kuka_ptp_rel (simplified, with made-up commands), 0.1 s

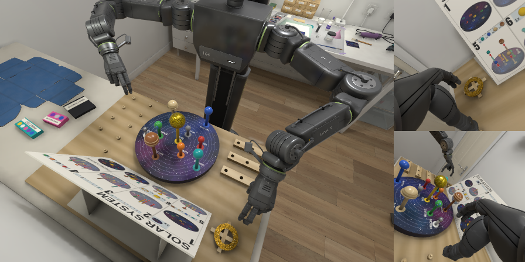R joints 85 80 -79 120 108 -47 -19, 464 -228 1035, 12 19 -97, 58 78 23, 59, tips 13 3 104, 20 75 105, 5 75 105, -8 34 56, -18 33 50. L joints 90 59 -98 93 60 -48 53, 623 305 947, 10 -7 -99, -99 -8 -9, 74, tips 13 4 104, 20 -82 105, 5 -83 105, -9 -34 56, -18 -33 49. Torso joints 700. Base. Camera 847 221 1488, -57 -23 -79, -45 89 6

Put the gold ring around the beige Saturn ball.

R: PTP_REL {A1 -1.90, A2 1.83, A3 0.31, A4 -3.54, A5 6.83, A6 -1.67, A7 -9.82}
R: GRIP(58.9)
L: PTP_REL {A1 -0.34, A2 -3.36, A3 0.07, A4 -3.78, A5 -0.39, A6 -2.70, A7 2.77}
L: GRIP(74.0)
